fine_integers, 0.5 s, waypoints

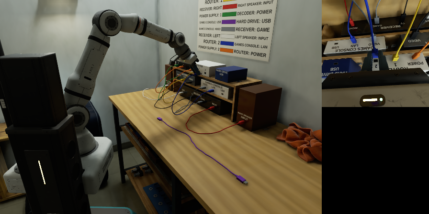R 466 -549 224, 28 -51 -81, 87 49 0, 14. Base. Camera -763 -423 491, 93 6 -36, 5 -100 -3
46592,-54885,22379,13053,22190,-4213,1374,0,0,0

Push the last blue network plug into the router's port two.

47179,-56341,22483,13060,22182,-4218,0,-8,-2,0
